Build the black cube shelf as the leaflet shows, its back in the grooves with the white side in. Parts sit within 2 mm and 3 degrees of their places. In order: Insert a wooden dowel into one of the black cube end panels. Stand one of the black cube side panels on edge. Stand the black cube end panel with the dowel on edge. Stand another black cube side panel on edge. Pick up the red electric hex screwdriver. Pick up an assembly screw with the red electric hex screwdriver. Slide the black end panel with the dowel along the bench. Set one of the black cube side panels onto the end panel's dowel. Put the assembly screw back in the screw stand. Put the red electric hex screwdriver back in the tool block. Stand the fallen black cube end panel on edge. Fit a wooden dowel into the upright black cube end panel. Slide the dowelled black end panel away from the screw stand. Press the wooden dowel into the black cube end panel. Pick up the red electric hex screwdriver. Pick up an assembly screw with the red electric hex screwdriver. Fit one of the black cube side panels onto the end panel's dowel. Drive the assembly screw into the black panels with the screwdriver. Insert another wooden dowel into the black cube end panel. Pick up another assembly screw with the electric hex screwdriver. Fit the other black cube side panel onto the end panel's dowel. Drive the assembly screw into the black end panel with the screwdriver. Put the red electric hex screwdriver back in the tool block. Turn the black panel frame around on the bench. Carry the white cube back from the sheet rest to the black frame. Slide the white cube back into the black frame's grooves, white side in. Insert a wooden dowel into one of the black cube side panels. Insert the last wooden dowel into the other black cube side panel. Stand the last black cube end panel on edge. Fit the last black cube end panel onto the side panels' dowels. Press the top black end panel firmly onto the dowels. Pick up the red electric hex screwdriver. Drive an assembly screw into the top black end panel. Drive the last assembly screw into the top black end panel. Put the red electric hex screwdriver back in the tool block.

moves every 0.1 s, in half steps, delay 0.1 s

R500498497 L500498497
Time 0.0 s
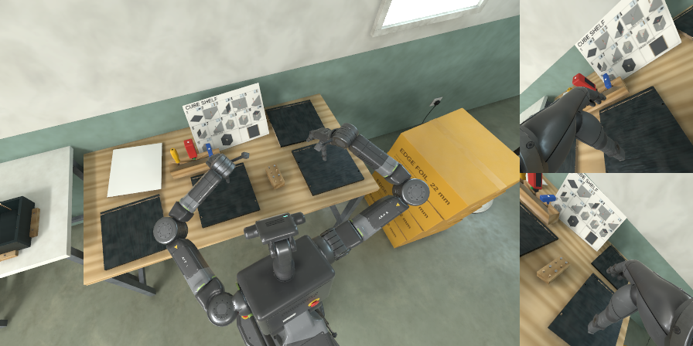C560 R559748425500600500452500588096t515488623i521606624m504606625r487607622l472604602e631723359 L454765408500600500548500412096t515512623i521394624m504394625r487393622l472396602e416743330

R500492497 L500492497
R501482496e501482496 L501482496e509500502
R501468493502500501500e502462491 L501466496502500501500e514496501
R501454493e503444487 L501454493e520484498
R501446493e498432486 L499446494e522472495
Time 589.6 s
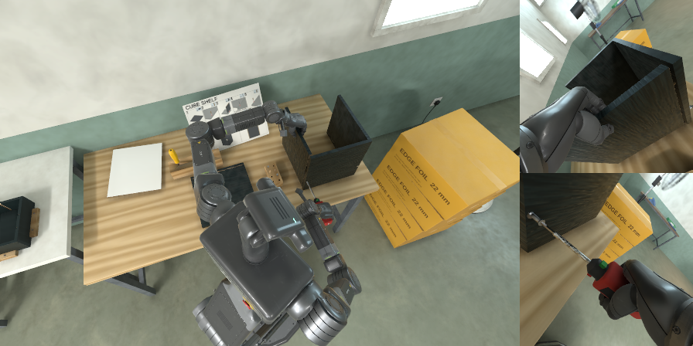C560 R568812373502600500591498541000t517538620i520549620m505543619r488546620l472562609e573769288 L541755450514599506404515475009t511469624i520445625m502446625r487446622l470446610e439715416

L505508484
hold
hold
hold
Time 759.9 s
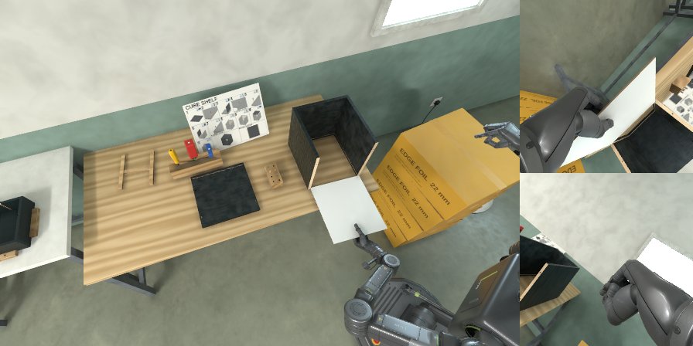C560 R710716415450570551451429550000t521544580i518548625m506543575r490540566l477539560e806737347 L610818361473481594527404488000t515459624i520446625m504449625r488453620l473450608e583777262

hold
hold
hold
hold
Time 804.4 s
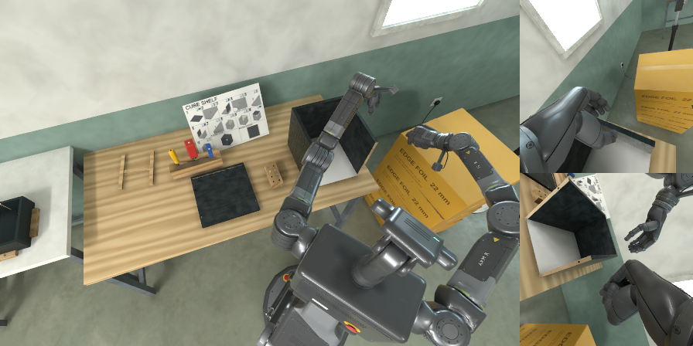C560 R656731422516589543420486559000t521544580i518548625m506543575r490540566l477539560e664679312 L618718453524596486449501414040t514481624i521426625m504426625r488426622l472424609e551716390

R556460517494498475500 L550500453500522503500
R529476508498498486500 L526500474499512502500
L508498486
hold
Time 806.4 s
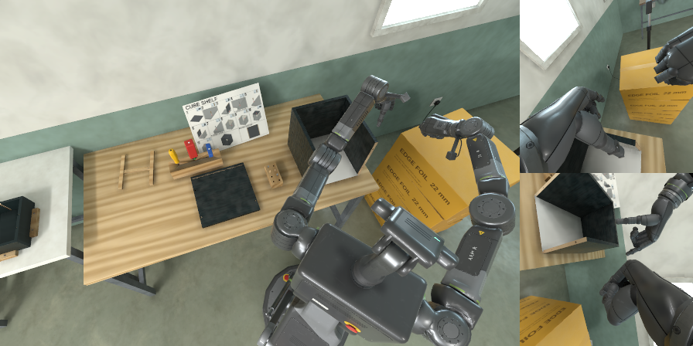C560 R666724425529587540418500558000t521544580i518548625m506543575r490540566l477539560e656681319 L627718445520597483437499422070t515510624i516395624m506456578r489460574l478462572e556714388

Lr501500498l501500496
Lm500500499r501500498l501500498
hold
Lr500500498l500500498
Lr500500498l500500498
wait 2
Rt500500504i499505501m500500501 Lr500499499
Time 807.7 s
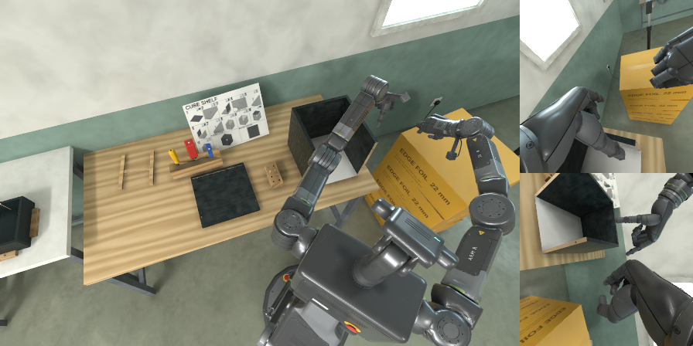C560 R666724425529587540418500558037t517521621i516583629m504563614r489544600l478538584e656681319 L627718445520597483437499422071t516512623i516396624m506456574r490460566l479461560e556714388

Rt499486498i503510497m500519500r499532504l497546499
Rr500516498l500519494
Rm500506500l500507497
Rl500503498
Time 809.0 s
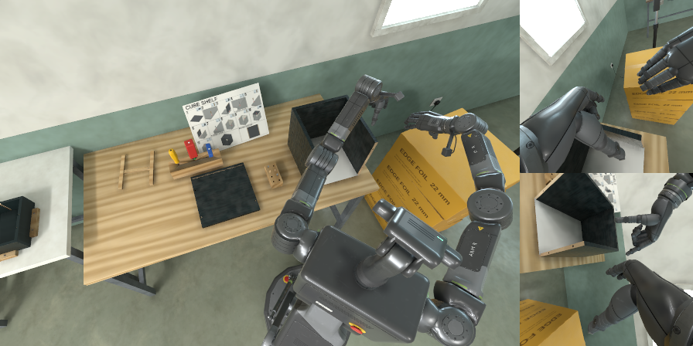C560 R660724430526587542415500553096t515488623i521602625m504607625r488606622l472604602e656681322 L620719448521597484442499419071t516512623i516396624m506456574r490460566l479461560e554714386

B506481556
B507479564
B508477570
B508476576
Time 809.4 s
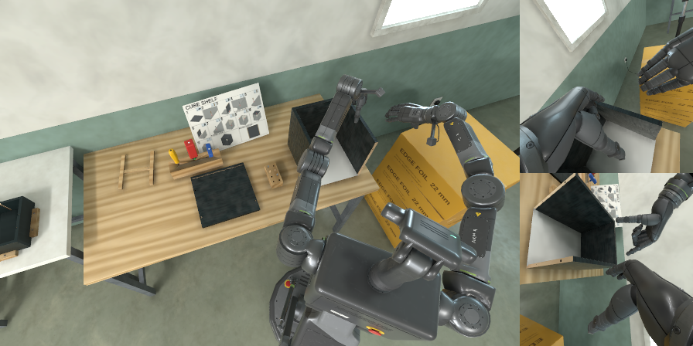C560 R645724441520587545409500540096t515488623i521602625m504607625r488606622l472604602e657681335 L603718453523597487454499411071t516512623i516396624m506456574r490460566l479461560e545714382

B509475579
B509473583
B510473585
B510473585
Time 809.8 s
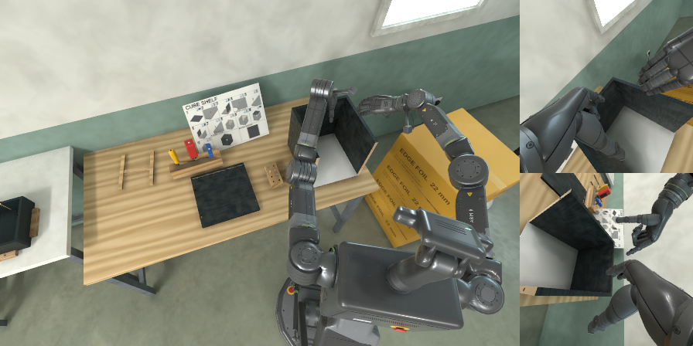C560 R614724454508587549401500516096t515488623i521602625m504607625r488606622l472604602e653681352 L570718455525597493478499402071t516512623i516396624m506456574r490460566l479461560e534714373

L503498497502500501500 B510473583
B509473582
B509475578
B508477572
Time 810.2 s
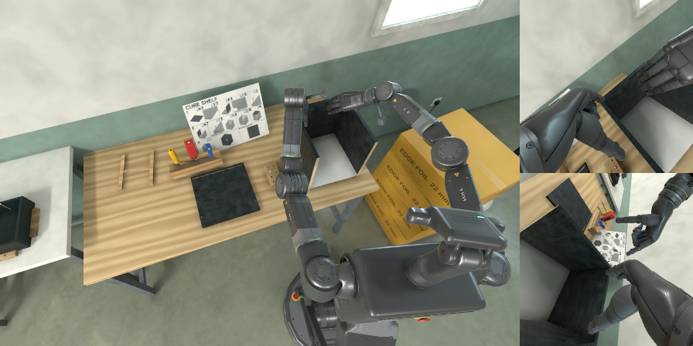C560 R587724459497587549400500494096t515488623i521602625m504607625r488606622l472604602e645681369 L544718450526597499499500400071t516512623i516396624m506456574r490460566l479461560e525714361

B507478567
B506481560
B506483551
B505486542
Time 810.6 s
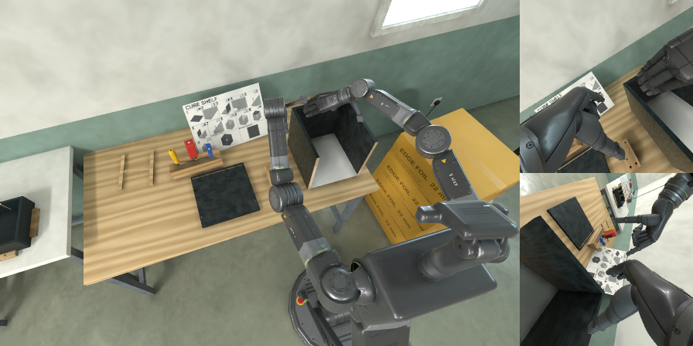C560 R559724457487587548404500473096t515488623i521602625m504607625r488606622l472604602e636681381 L519718440525597505520500402071t516512623i516396624m506456574r490460566l479461560e519714349

B503489533
B502493523
B501496512
hold
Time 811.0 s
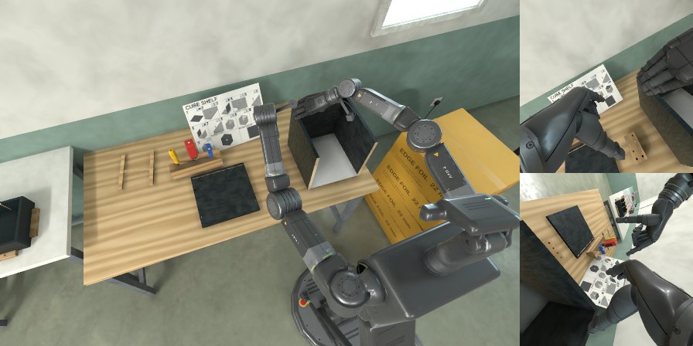C560 R548724455483587546406500465096t515488623i521602625m504607625r488606622l472604602e631681387 L510718434525597507529500404071t516512623i516396624m506456574r490460566l479461560e518714343

hold
hold
hold
hold
hold
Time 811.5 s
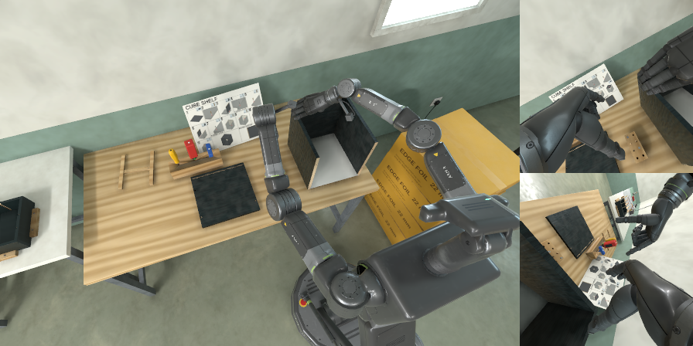C560 R548724455483587547406500465096t515488623i521602625m504607625r488606622l472604602e630681387 L509718434525597507529500404071t516512623i516396624m506456574r490460566l479461560e518714343

hold
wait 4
R503502497t500506502i500501500m500498500r500499500l500499501 L503520497t499494501i499502500
R502506494t500512502i500495500m500492500r500493500l500495503 L501546496t499489501i499507501
R502512494t500515501i500490500m500488500r500488500l500491505 L499578494t500485501i500511501
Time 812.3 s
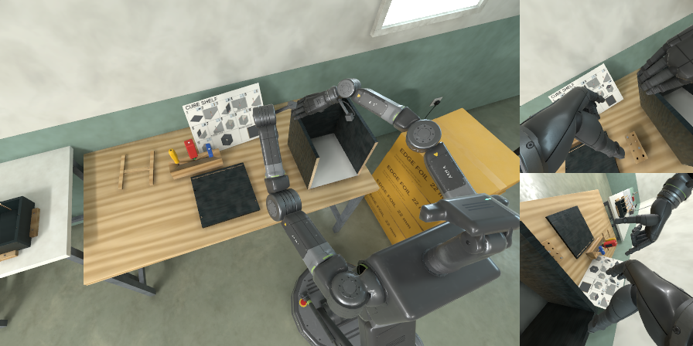C560 R548725455483587547406500465096t515491624i521602625m504605625r488605622l472604603e630681387 L509721434524597507529500404066t515508624i515399625m506456574r490460566l479461560e518715343

R502514494t500511500i500489500m500488500r500488500l500490505 L498594496t500487500i500508499
R499516494t500508499i500490499m500488500r500488500l501490504 L501606496t500488500i500505499
R499516494t500510500i500490500m500488500r500488500l501490502 L501608496t500487500i500507499
R499516494t500513500i500489500m500488500r500488500l500489501 L499610494t500487500i500511500
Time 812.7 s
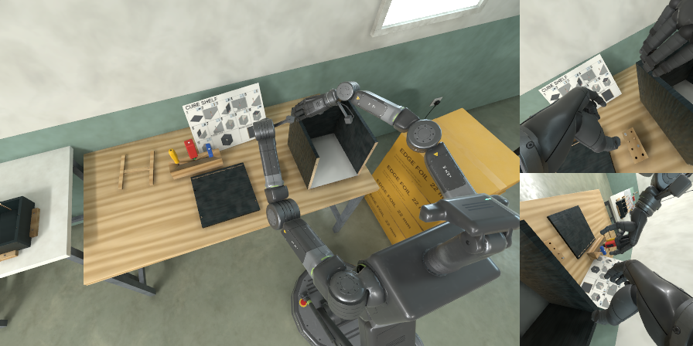C560 R548727454483587546406500465070t515505625i521589626m504591625r488591622l472592608e631681388 L509736434525597507529500404045t515493624i515410625m506456574r490460566l479461560e518727339

R502516494t500505500i500495500m500489500r500490500l500495500 L499608494t500489500i500511500
R502516494t500503500i500495500m500495500r500495500l500495500 L499608494t500491500i500512500
R502516494t500502500i500496500m500497500r500497500l500496500 L499608494500498500500t500492500i500512500
R501516493t500503500 L499608494t500492500i500512500
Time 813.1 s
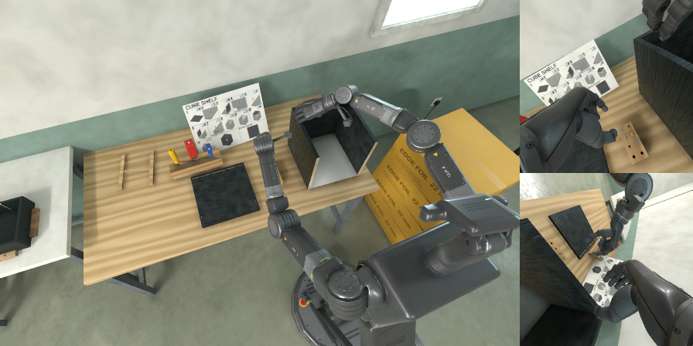C560 R547731454483587546406500465049t515514625i521579625m504578625r488578622l473582609e632682388 L509758433525597507529499404024t515479624i515423626m506456574r490460566l479461560e519739334

R501518493500498500500t500507499i500496499m500496499 L501608496t500498499i500505499
R499516494t500501500i500499500m500499500 L501608496t502481494i503520494m500500498r500500498l500499498
R501516496i500501500 L501606496503500500500t500497500i500505500m499500500r500501500l500499500
R501512496502500501500 L501588496i499499501m500500501r500500501
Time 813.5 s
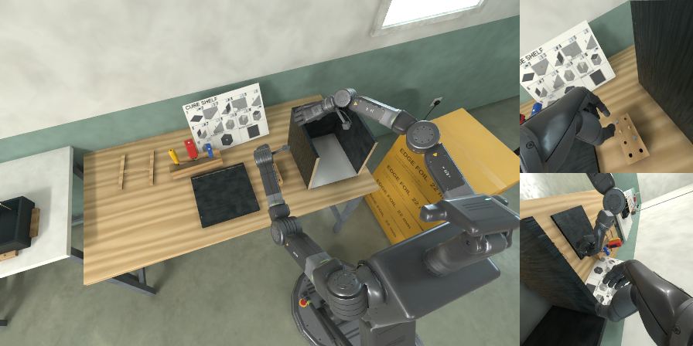C560 R547735453482587546407500464041t515519624i521575625m504575625r488577622l472579609e632684389 L508779432525597507530499404007t516469623i516438624m506456574r490460565l479461559e521746331

R501510496 L501564496t499502501i499498501m500500501r500500501
L500530497t502480493i503519492m500500497r500499498l501500498
Lt500497499i500502499m500500499r500500499l501501500
L501498498t501490497i501508497m500500498r500500498l500500498
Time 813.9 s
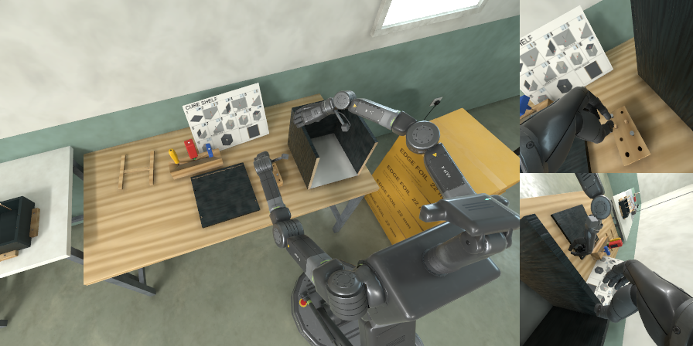C560 R547737453482587547407500464044t515517625i521576625m504576625r488577622l472579609e633685389 L508793432525596508530500404000t516459621i517448622m506456573r490459565l479460559e523749329

Lt499509503i498491504m500500502r500500501l500500501
hold
hold
hold
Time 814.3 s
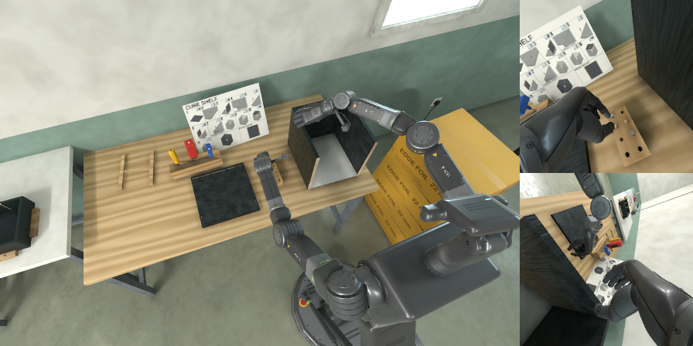C560 R547737453482587547407500464044t515517625i521576625m504576625r488577622l472579609e633685389 L508793432525597508530500405004t515466624i515440625m506456574r490460565l479461559e523749329

hold
Li500499500
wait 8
L501504498
L501514498499498502500
L501528498
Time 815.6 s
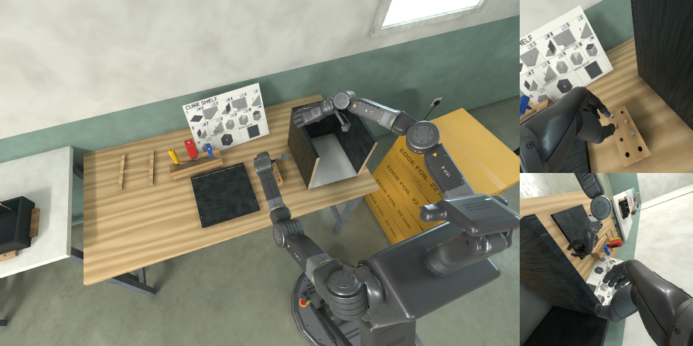C560 R547737453482587547407500464044t515517625i521576625m504576625r488577622l472579609e633685389 L508794432525597508530500405006t515468624i515438626m506456574r490460566l479461559e523749329

L501534498
L501536498
L503530497
L503524497
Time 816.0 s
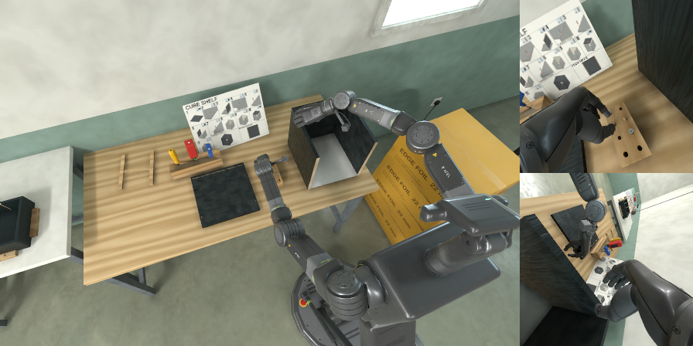C560 R547737453482587547407500464044t515517625i521576625m504576625r488577622l472579609e633685389 L508800432524597507531500405006t515468624i515438626m506456574r490460566l479461559e524749330

L503518497
L501514498
L501508498
L501504498
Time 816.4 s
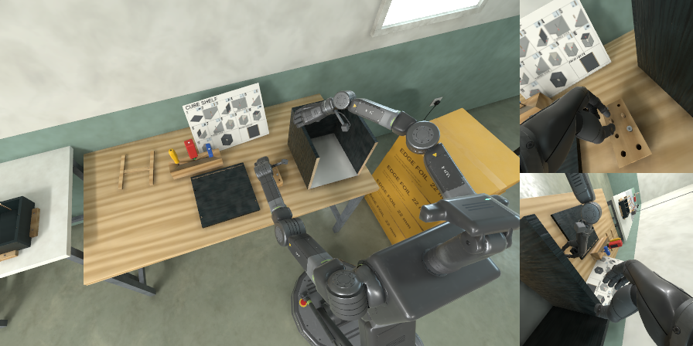C560 R547737453482587547407500464044t515517625i521576625m504576625r488577622l472579609e633685389 L508805432524597508531500405006t515468624i515438626m506456574r490460566l479461559e525749331

hold
hold
hold
Lt500495500i500506500
hold
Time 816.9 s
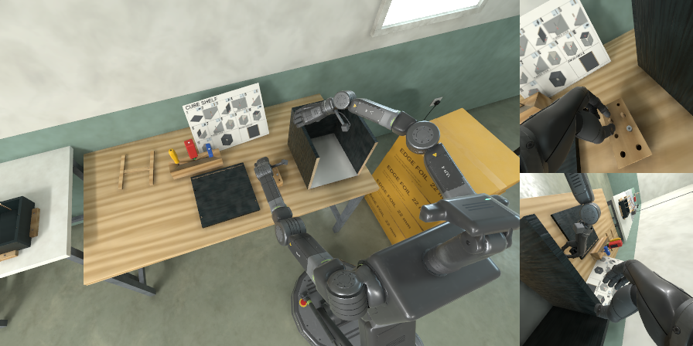C560 R547737453482587547407500464044t515517625i521576625m504576625r488577622l472579609e633685389 L508806432524597508531500405006t515468624i515438626m506456574r490460566l479461559e525749331

Lt500495500i501506500
Lt500495500i501506500
Lt500498499i500504499
Lt501496498i501506497m500500498r500500498l500500498
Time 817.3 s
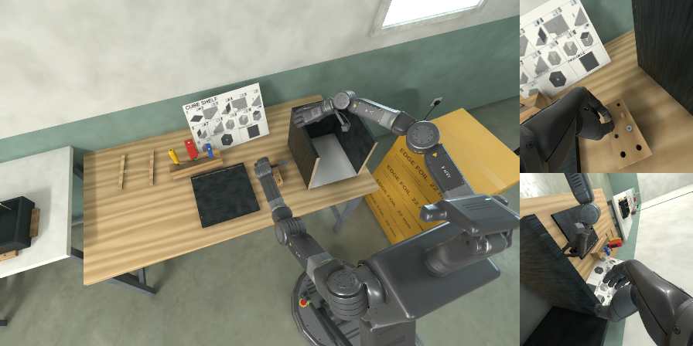C560 R547737453482587547407500464044t515517625i521576625m504576625r488577622l472579609e633685389 L508806432524597508531500405000t515464625i516444627m506456574r490460566l479461559e525749331

Lt501495498m500500497r500500497
Lt501492498i501507498m500500497l500500497
Lm500500497r500500497
Lm500500497l501499498
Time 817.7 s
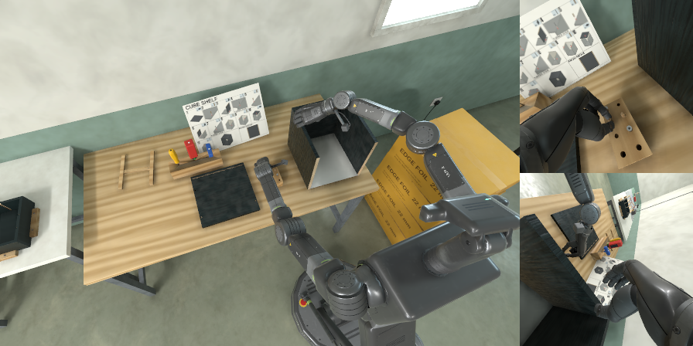C560 R547737453482587547407500464044t515517625i521576625m504576625r488577622l472579609e633685389 L508806432524597508531500405000t515463624i516445626m506456571r490460563l479461557e525749331

Li501508498m500500497r500499498l501499498
L503496497m500500497r500499498l500499498
L503486497
L503472497
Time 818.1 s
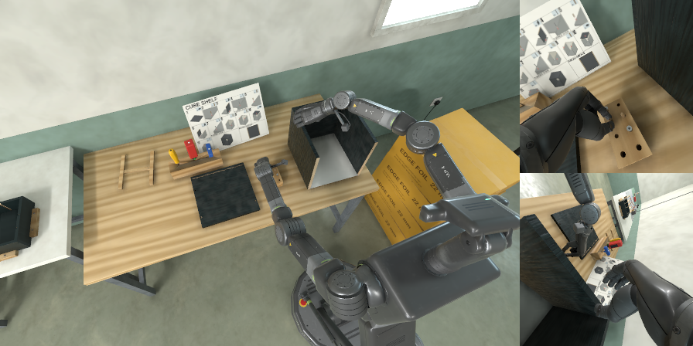C560 R547737453482587547407500464044t515517625i521576625m504576625r488577622l472579609e633685389 L508806432524597508531500405000t515463624i516445626m506456567r490459560l479459554e525749331

L503456497
L503448497
L503452497
L501462498
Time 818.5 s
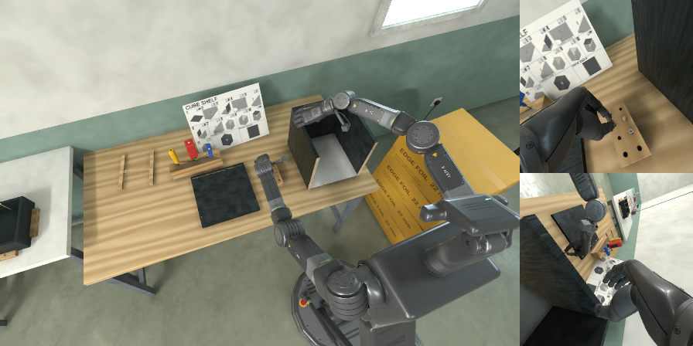C560 R547737453482587547407500464044t515517625i521576625m504576625r488577622l472579609e633685389 L508798432524597508531500405000t515463624i516445626m506456567r490459560l479459554e524750330

L500478497
R503498497
hold
hold
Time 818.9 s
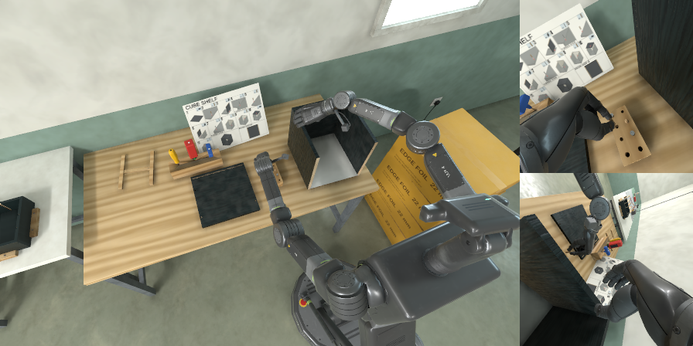C560 R547737453482587547407500464044t515517625i521576625m504576625r488577622l472579609e633685389 L508794432524597508531500405000t515463624i516445626m506456567r490459560l479459554e524749330

hold
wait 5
L512490492509500502500
L524484483518500507500
R503498497 L537476470528500510500e494568428
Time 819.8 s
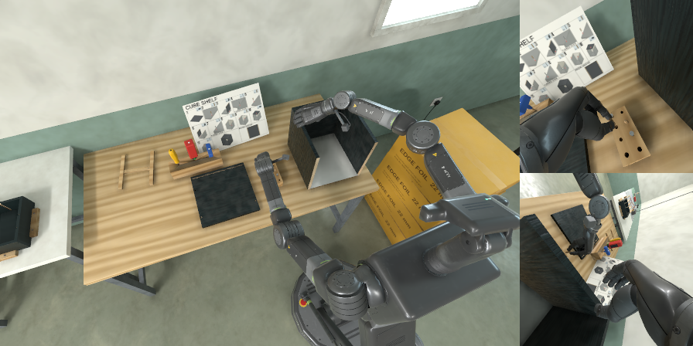C560 R547737453482587547407500464044t515517625i521576625m504576625r488577622l472579609e633685389 L509794432524597511531503405000t515463624i516445626m506456567r490459560l479459554e524750329

L546470462535500510500e481566412
R503498497 L552468457538500510500e480560407
L557470458540502511500e501554413
L557470461540502511500
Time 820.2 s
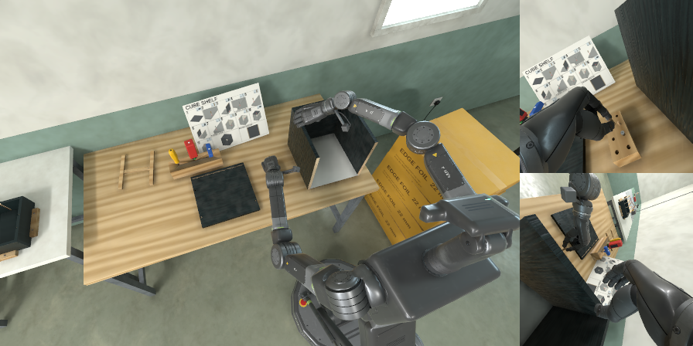C560 R547737453482587547407500464044t515517625i521576625m504576625r488577622l472579609e633685389 L517788426516593532530527408000t515463624i516445626m506456567r490459560l479459554e522763313

R501500498 L555470460540502511500
L553470460541502510500
R503500497 L553470460540502511500
L551470462540500511500
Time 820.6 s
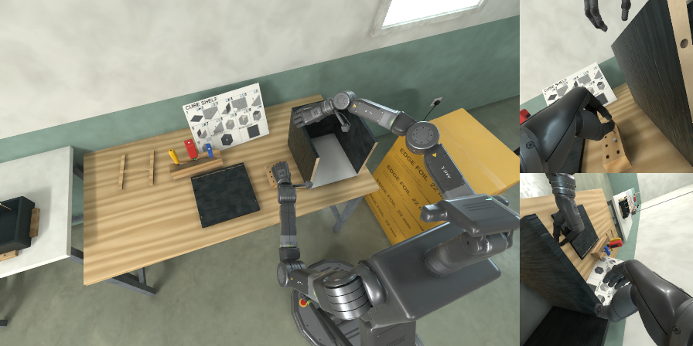C560 R547737453482587547407500464044t515517625i521576625m504576625r488577622l472579609e632685389 L526783420510584553526549417000t515463624i516445626m506456567r490459560l479459554e527773298

L551470462541500513500
L551472462541500513500
R501500498 L551472462540500511500
L553472463540502511500
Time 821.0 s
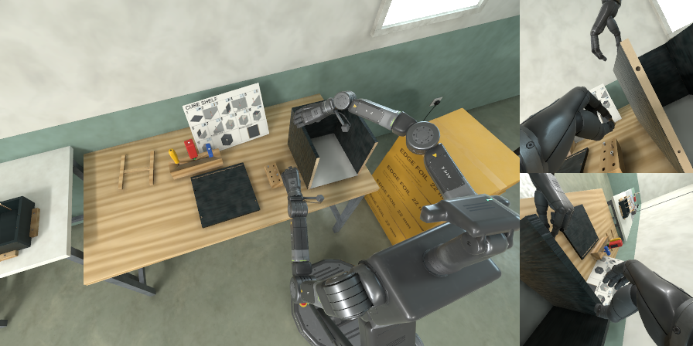C560 R547737453482587547407500464044t515517625i521576625m504576625r488577622l472579609e632685389 L536776413503565576520574435000t515463624i516445626m506456567r490459560l479459554e538780286

L553474463540502511500
L551474462541502513500
L551474462540500511500
R501500498 L550474463540500511500
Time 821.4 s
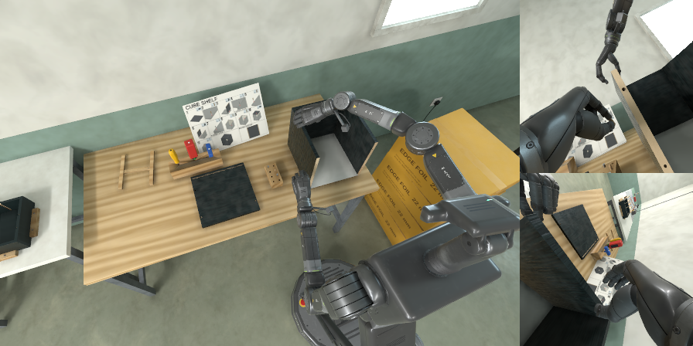C560 R547738453482587547407500464044t515517625i521576625m504576625r488577622l472579609e632686389 L546771406500543590513589457000t515463624i516445626m506456567r490459560l479459554e551783277

L550472466540500511500
R501500498 L552474465541502513500e527500483
L550474466541502513500e506500489
L547474474541502513500e492502501
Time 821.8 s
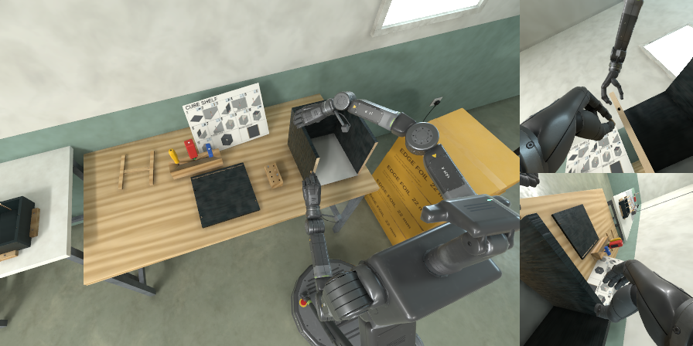C560 R547738453482587547407500464044t515517625i521576625m504576625r488577622l472579609e632686389 L555765401497522598506597478000t515463624i516445626m506456567r490459560l479459554e561783272

R501498498 L541474484538500510500e489502517
L521480512525500507500
L502488532512500504500
L492494532e481498539
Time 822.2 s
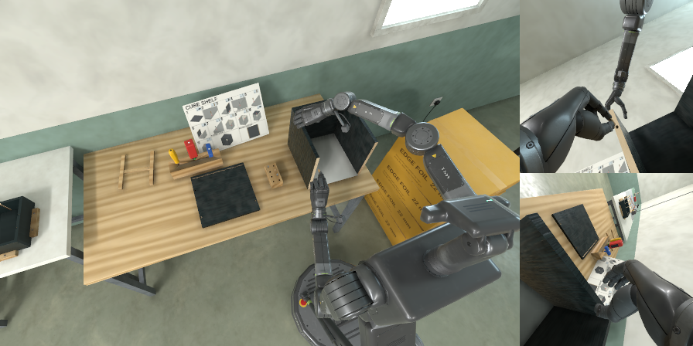C560 R547738453482587547407500464044t515517625i521576625m504576625r488577622l472579609e632686389 L562760399497498600499600502000t515463624i516445626m506456567r490459560l479459554e559783274

R500498497 L496498515
hold
hold
hold
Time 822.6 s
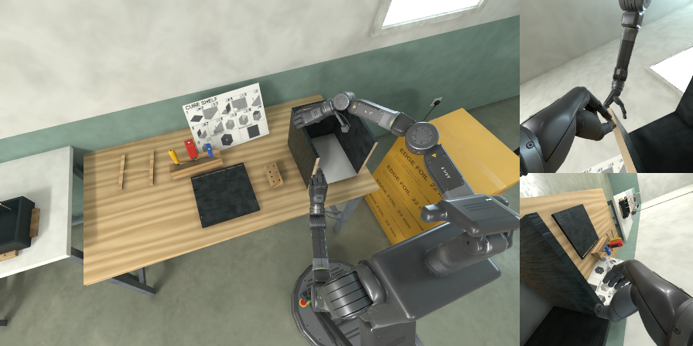C560 R547738453482587547407500464044t515517625i521576625m504576625r488577622l472579609e632686389 L561760403497497600498600503000t515463624i516445626m506456567r490459560l479459554e557783279

hold
hold
L498500499
R500498497 L498500499
hold
